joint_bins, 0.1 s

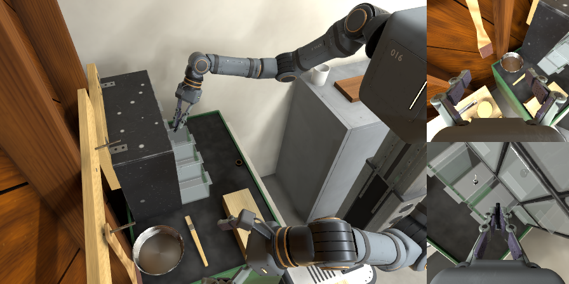R joints 23 34 79 49 -78 127, 619 -378 139, 46 24 -86, 69 -71 17, 8. L joints 33 15 97 41 -80 155, 678 192 319, 68 -43 -59, -55 -84 -2, 106. Torso joints 933. Camera 750 421 894, -21 -65 -73, -95 32 -1

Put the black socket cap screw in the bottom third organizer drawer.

128 126 126 127 129 127 0 128 128 128 128 128 128 255 128
